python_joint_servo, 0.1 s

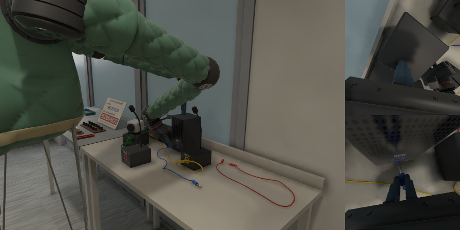R joints 74 -4 -117 75 -126 81 -84, 738 206 49, 40 -31 -87, -9 -95 30, 13. L joints 82 39 -101 87 84 -74 -25, 857 222 212, 0 0 -100, -96 -27 0, 0. Torso joints 887. Base. Camera -88 -784 539, 63 74 -24, 76 -65 0
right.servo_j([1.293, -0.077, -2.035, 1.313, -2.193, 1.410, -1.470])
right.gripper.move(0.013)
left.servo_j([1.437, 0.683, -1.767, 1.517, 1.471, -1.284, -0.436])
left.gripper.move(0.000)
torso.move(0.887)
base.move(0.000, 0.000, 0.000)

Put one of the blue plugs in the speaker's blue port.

right.servo_j([1.295, -0.078, -2.034, 1.312, -2.192, 1.411, -1.471])
right.gripper.move(0.000)
left.servo_j([1.422, 0.679, -1.772, 1.507, 1.464, -1.268, -0.439])
torso.move(0.886)
